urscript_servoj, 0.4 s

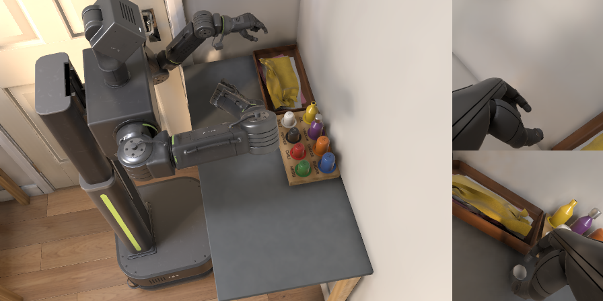R joints 94 6 -121 112 41 -74 137, 435 69 35, 4 21 -98, 99 -14 1, 20, tips 12 16 104, 13 62 106, 6 37 62, -8 34 56, -18 33 50. L joints 5 23 8 138 19 -67 11, 508 268 196, 62 -2 -79, -79 3 -62, 17, tips 12 -19 105, 13 -61 106, 5 -36 62, -8 -34 55, -18 -33 50. Torso joints 685. Base. Camera 216 -834 1311, 6 52 -85, 97 -22 -6
servoj([1.6370, 0.0965, -2.1046, 1.9600, 0.7135, -1.2944, 2.3845]) # right
rq_move(191) # right
set_thumb([0.012, 0.016, 0.104]) # right
set_index([0.013, 0.062, 0.106]) # right
set_middle([0.006, 0.037, 0.062]) # right
set_ring([-0.008, 0.034, 0.056]) # right
set_little([-0.018, 0.033, 0.050]) # right
servoj([0.0837, 0.4021, 0.1429, 2.4011, 0.3301, -1.1654, 0.1919]) # left
rq_move(200) # left
set_thumb([0.012, -0.019, 0.105]) # left
set_index([0.013, -0.061, 0.106]) # left
set_middle([0.005, -0.036, 0.062]) # left
set_ring([-0.008, -0.034, 0.055]) # left
set_little([-0.018, -0.033, 0.050]) # left
set_torso([0.685])
set_base([0.000, 0.000, 0.0000])

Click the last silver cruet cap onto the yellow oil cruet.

servoj([1.6012, 0.0803, -2.1129, 1.9295, 0.7025, -1.3132, 2.4119]) # right
rq_move(190) # right
set_thumb([0.012, 0.017, 0.104]) # right
set_little([-0.018, 0.033, 0.049]) # right
set_index([0.012, -0.062, 0.106]) # left
set_little([-0.018, -0.033, 0.049]) # left
set_base([0.000, 0.000, 0.0002])
